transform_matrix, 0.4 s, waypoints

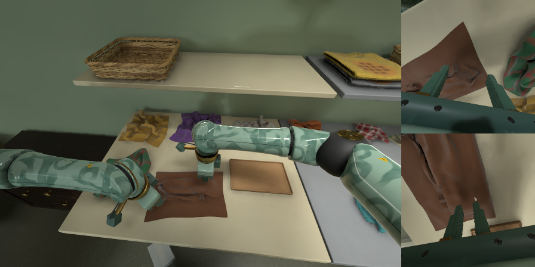R 425 18 890, 0 0 -100, 100 1 0, 19. L 337 188 893, 26 -2 -97, 56 81 14, 69. Base. Head 6 46. Camera 136 8 1406, 69 7 -72, 10 -100 0
right matrix: -0.012 1.000 0.000 0.425 1.000 0.012 -0.002 0.018 -0.002 0.000 -1.000 0.890; gripper: 0.019
left matrix: -0.783 0.564 0.261 0.337 0.580 0.814 -0.019 0.188 -0.223 0.136 -0.965 0.893; gripper: 0.069
base: 0.000 0.000 0.000
head: 0.098 0.800

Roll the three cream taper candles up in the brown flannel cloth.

right matrix: -0.012 1.000 0.000 0.424 1.000 0.012 -0.002 0.022 -0.002 0.000 -1.000 0.889
left matrix: -0.877 0.324 0.354 0.325 0.335 0.942 -0.032 0.154 -0.343 0.091 -0.935 0.887; gripper: 0.077
